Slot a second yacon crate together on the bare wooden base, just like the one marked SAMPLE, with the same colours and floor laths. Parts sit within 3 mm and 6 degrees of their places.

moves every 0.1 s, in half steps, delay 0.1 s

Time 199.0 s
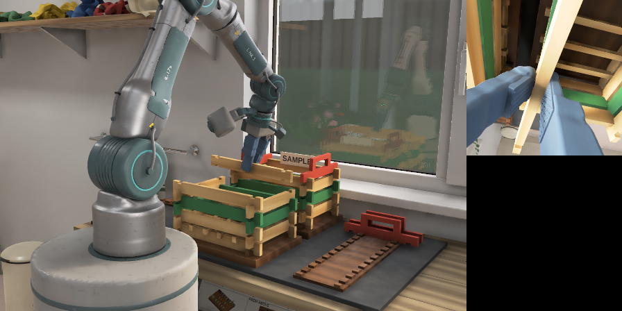C510 R513580614478596517437499422011e476462545

R498514498
R498504500
hold
hold
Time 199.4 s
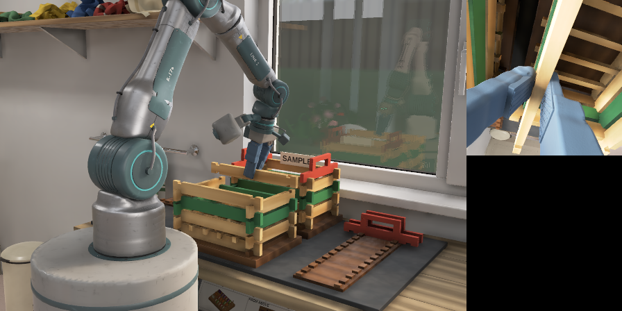C510 R513583613479596516438499421011e476463546

hold
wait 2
R498498500
hold
hold
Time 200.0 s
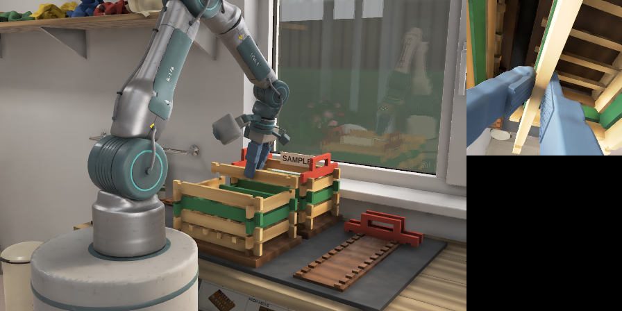C510 R513583614479596516438499421011e476463546

hold
R500506498498500500500
R500516498
R498520498498500500500
R498518498
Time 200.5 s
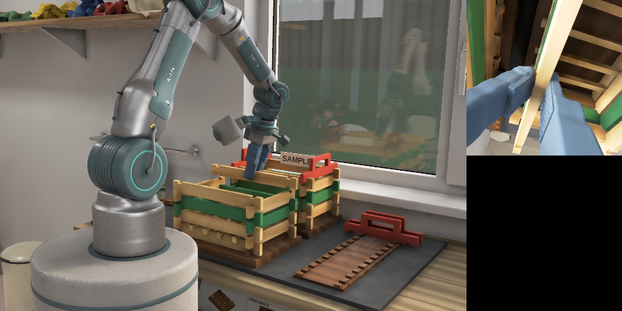C510 R513586614479597515438498421011e478464548

R498516498
R500514498
hold
hold
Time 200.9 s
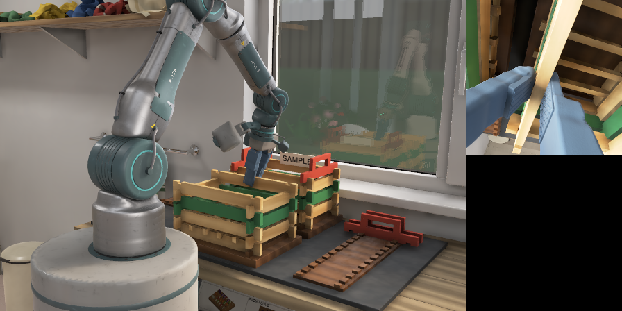C510 R513589614479597514438498421011e478465549

hold
R498498496500500500510
R496498496500500500509
hold
R498498496
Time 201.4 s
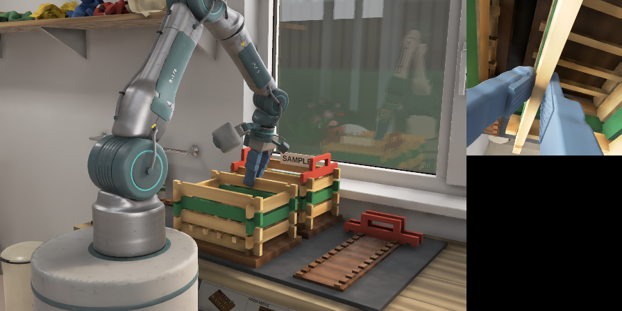C510 R513589614479597514438498421020e478465549

hold
hold
hold
R498496498
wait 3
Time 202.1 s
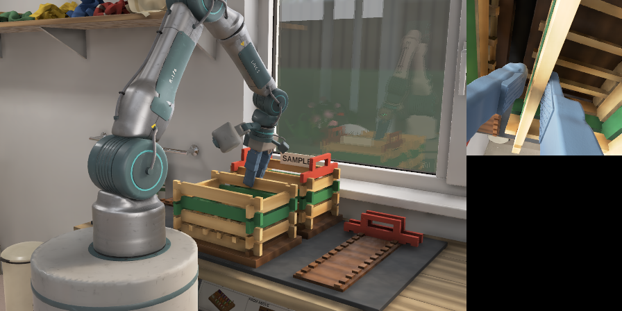C510 R513589613479597514438498421020e478465549

R500468498
R504440496
R525430489498500496500
R549446480494500494500
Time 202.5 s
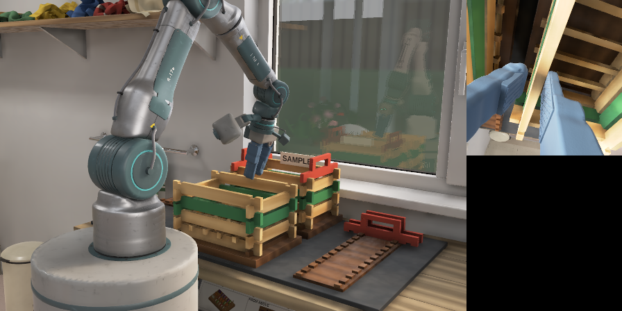C510 R515580613480597514438498421020e476463545

R575462475492500492500
R591474472491500488500
R601484471491500486500
R608494469489500485500
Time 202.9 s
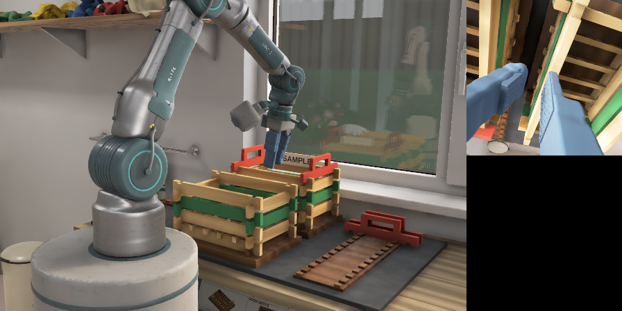C510 R532574608487599508438498421020e480464545

R611504471489500483500
R611510475487500483500
R609516479487500481500
R611522485487500481500
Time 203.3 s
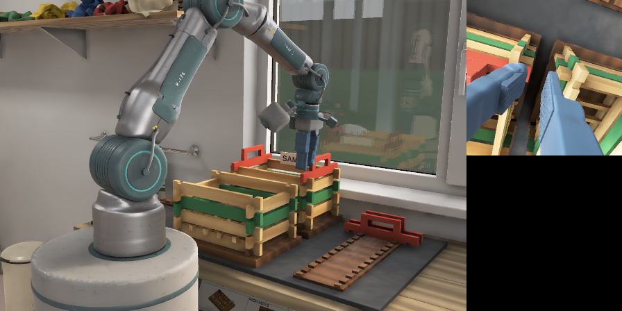C510 R553576604496600501438498421020e488468547

R611528491489500481500
R610532497489500481500
R606538501489500481500
R604540505487500481500
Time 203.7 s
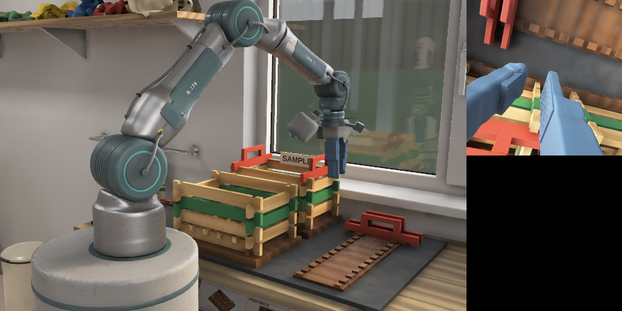C510 R578583602508599491438498422020e502481554

R604544509487500481500
R602546511489500483500
R600550511491500484500
R594552510491500484500
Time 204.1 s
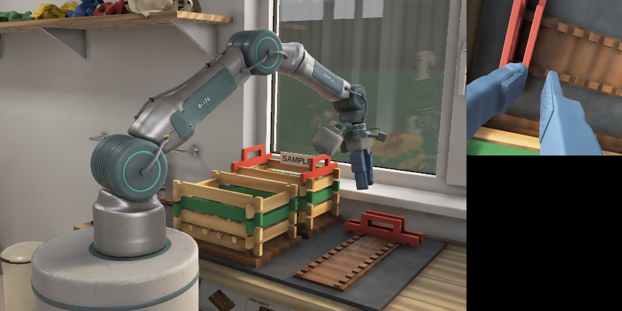C510 R599592604518597483437498422020e514499562

R582552512493498486500
R564548511495498488500
R536540506496500492500
R512530503
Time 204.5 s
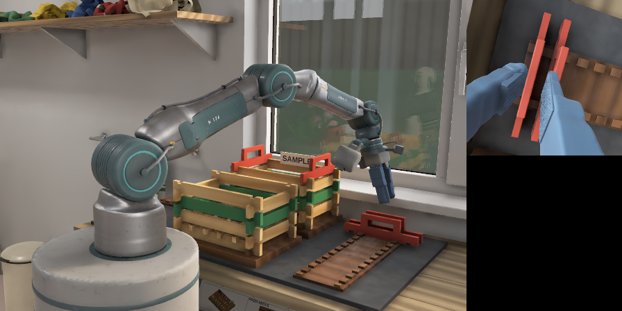C510 R613601606525594479438499422020e521513566

hold
R496504500
hold
hold
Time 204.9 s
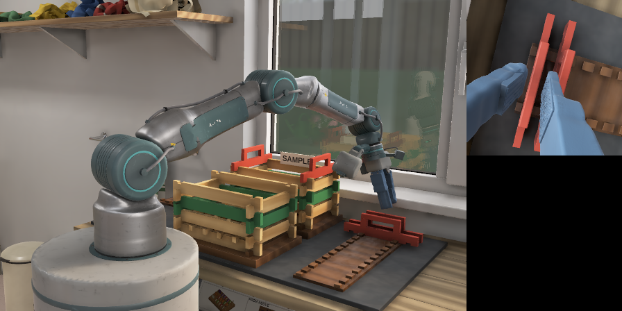C510 R613605607526594478437499422020e522517567

hold
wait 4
R496510498500498500500
R496524498500498498500
R498542498
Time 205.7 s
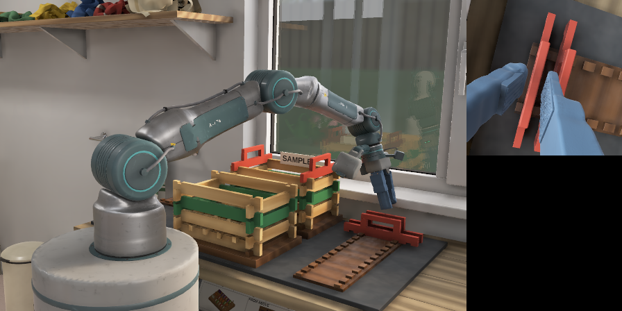C510 R613606607526594478438499421020e522518567

R498548500
R500538500
R500518502
R500504500
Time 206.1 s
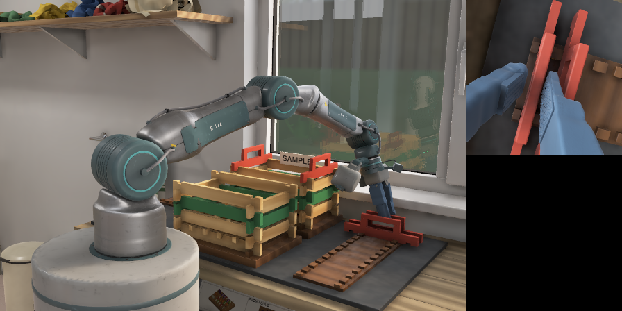C510 R613615607527594478438499421020e523522568

hold
hold
R498496498500500500480
hold
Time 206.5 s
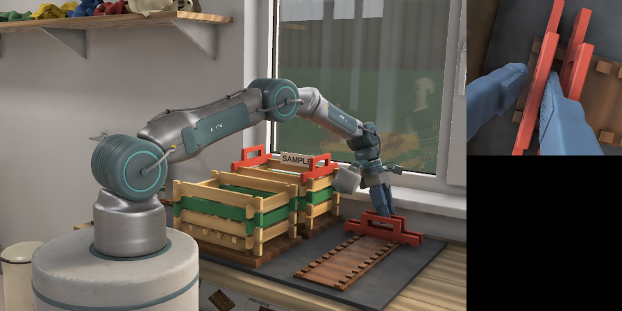C510 R614615607527594478438499421019e523522568

hold
hold
hold
hold
R496464498
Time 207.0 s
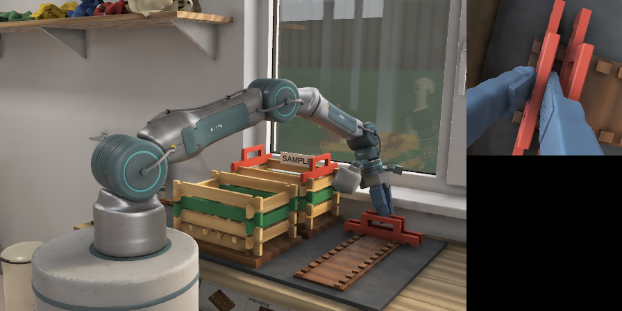C510 R614615607527594478438499421011e523522568

R496432498
R496410498
R494416496
R486418491500508500500
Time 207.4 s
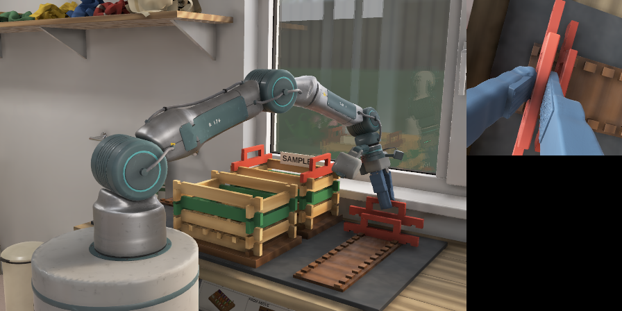C510 R613601607527594478438499421011e521515566

R473420485500516500500
R457424476500522500500
R447428472500528502500
R439434467500532502500
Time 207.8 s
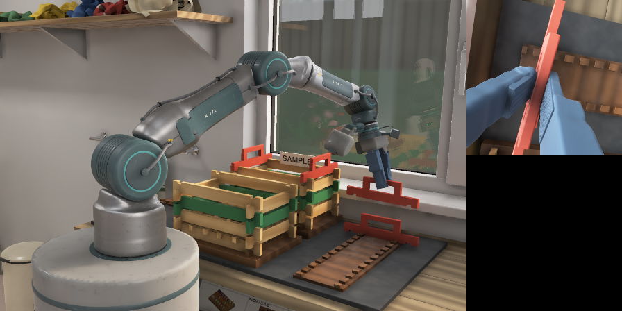C510 R606585603524594475427500431011e516502564

R434440465500536502500
R428446463500538500500
R424452462500540502500
R422460462498540502500
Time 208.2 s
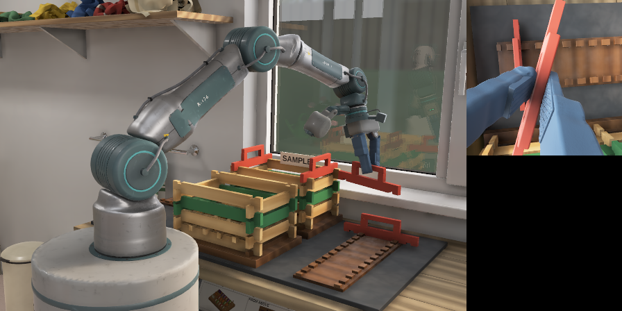C510 R592574596517594470412501453011e508489559

R420466462498540502500
R418470464500540502500
R415472466500540502500
R415476468500540502500
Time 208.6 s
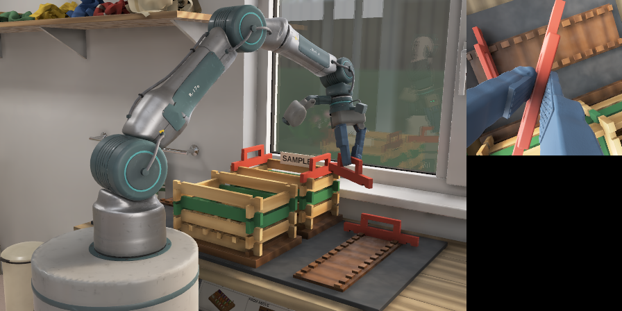C510 R576568589508594466402500479011e499479554

R413482470500540502500
R411484472500540502500
R411486474500538502500
R409490478500538502500
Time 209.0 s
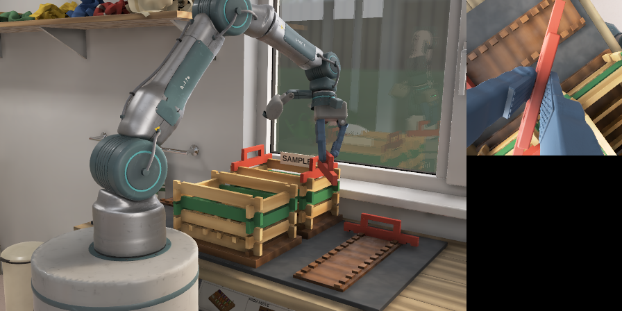C510 R558565583498594466400500507011e490470548

R407492480500540502500
R407496482500540502500
R411498482500540502500
R415504486500540502500
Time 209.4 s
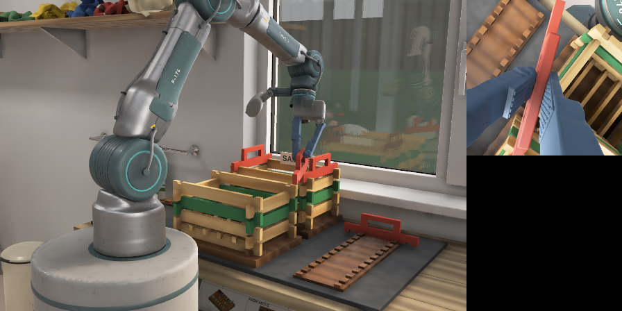C510 R539564579488594467406500534011e482464543

R420506488502540502500
R432512491502540502500
R448514492500536502500
R470520495500522502500
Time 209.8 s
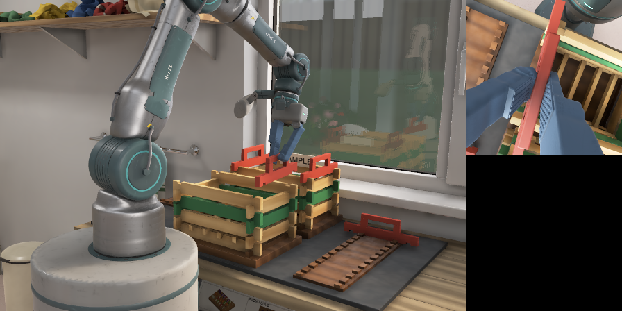C510 R526566578480594471417500557011e477461540

R488524497
R498516498
hold
hold
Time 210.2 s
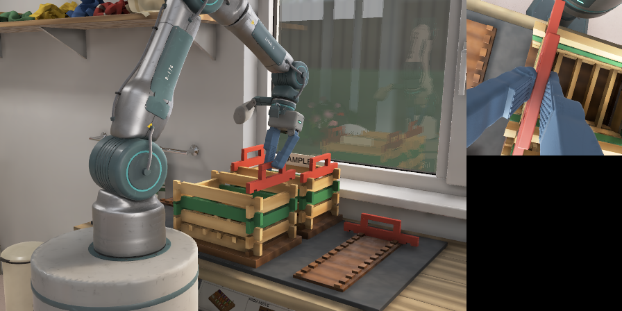C510 R524570577478594473421499562011e477461540

hold
R498506498
R498516498500502500500
R498520498
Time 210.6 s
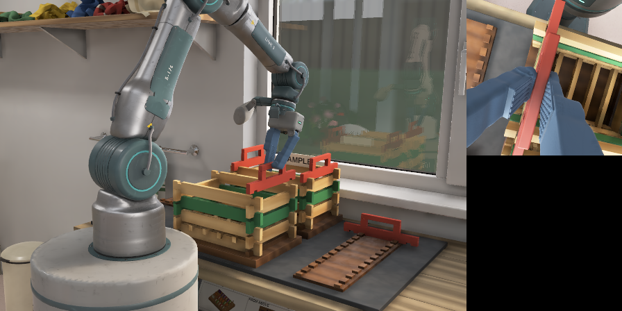C510 R524572577478594473421499562011e478462540

R498520498
R498516498502500498500
R498514498
hold
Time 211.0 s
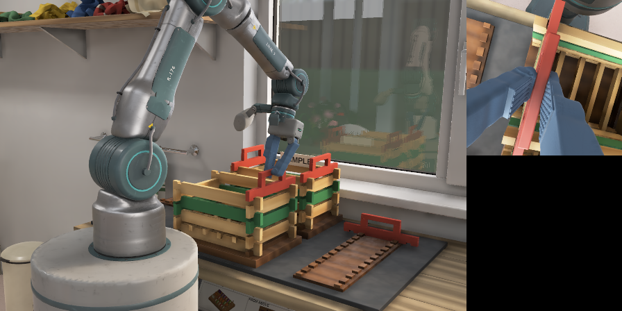C510 R524576577478594473422499562011e479462541

hold
hold
R500498500
hold
hold
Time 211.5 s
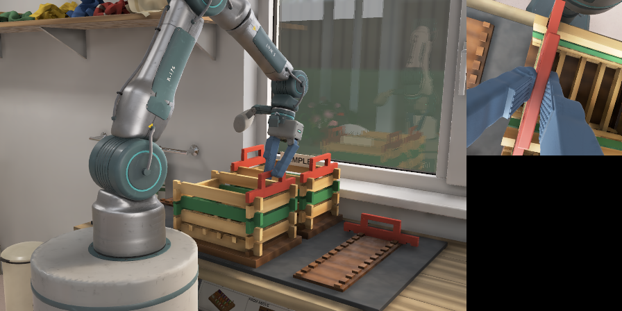C510 R524576577478594473422499562011e479462541

R500498498500500500510
R498498500500500500509
hold
hold
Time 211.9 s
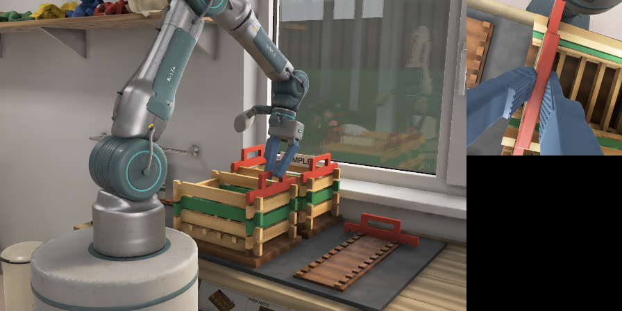C510 R524576578478594473422499562019e479463542

R498496498
hold
hold
hold
